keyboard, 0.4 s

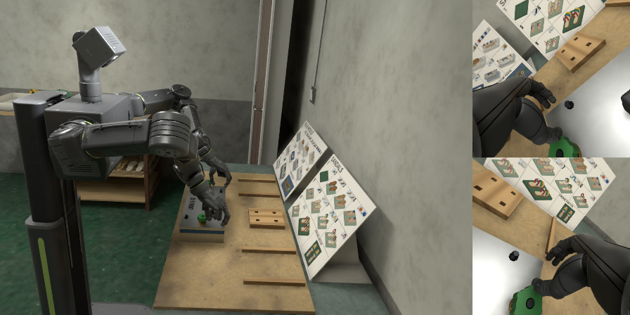R -33 614 1002, 0 100 0, 97 0 -25, 36, tips 21 18 104, 20 67 105, 5 67 105, -8 34 55, -18 32 50. L -34 616 1287, 0 100 0, -100 0 -1, 37, tips 6 -18 103, 20 -67 105, 5 -67 105, -9 -34 55, -18 -33 50. Base. Camera 714, 2 36 93, 100 -6 0

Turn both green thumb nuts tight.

R> a21 r1 w27 z7 thumb -6 -3 -1 L> a28 r1 w21 z6 thumb 4 3 0 B 0 -1 -0.1
